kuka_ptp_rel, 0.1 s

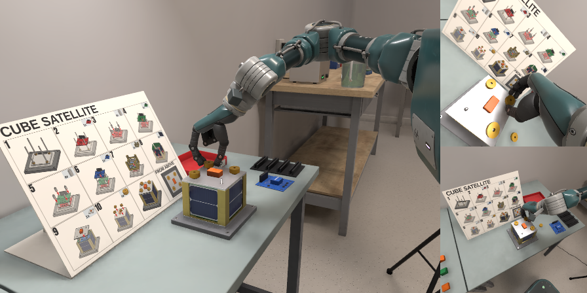R joints 103 54 -111 124 53 -68 83, 511 -136 127, 0 1 -100, 100 -4 0, 23, tips 16 29 124, 24 67 125, 6 66 125, -10 42 56, -22 42 51. Torso joints 630. Base. Camera 269 620 420, 26 -91 -31, -96 -27 -1

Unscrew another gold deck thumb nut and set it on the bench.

PTP_REL {A1 -0.38, A2 -4.09, A3 0.53, A4 -2.09, A5 2.85, A6 -7.56, A7 10.73}
GRIP(23.9)
SET_middle({middle_x 0.0, middle_y 1.0, middle_z 0.0})
SET_ring({ring_x 0.0, ring_y -0.2, ring_z 2.2})
SET_little({little_x 0.5, little_y -0.6, little_z 2.1})
